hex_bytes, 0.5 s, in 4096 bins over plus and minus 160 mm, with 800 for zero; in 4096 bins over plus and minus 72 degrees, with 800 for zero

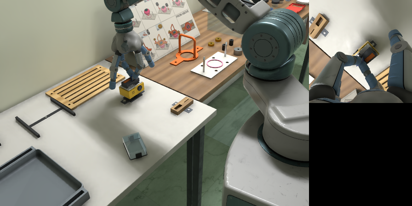R -112 555 927, 8 99 -12, -74 13 66, 0, tips 0 -10 154, 98 0 156, 0 6 153, -97 0 155. Base. Camera 648, -4 60 80, 100 6 0

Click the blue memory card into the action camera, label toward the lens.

800800800800800800F5280075A849800800800800898838800800800800800800
